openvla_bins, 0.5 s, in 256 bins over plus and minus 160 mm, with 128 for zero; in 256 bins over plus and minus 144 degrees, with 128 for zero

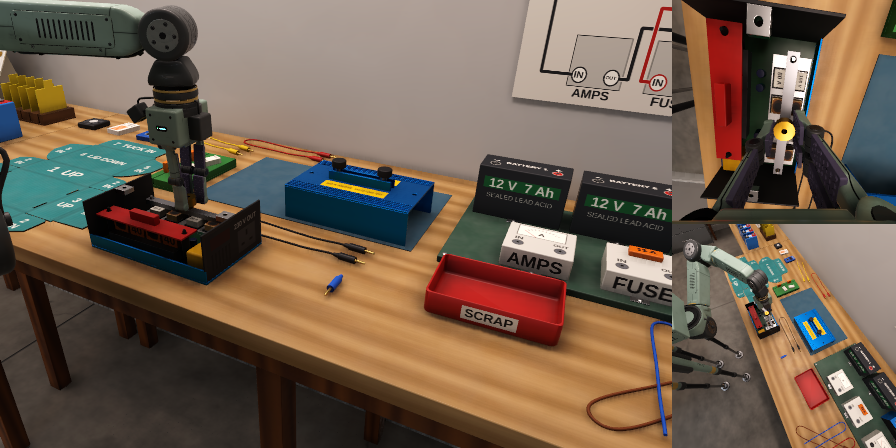R -239 -46 809, -3 89 45, 33 -42 85, 23. Base. Camera 1209, 3 -89 -45

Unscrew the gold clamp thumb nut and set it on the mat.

128 128 128 127 168 148 80 128 128 128
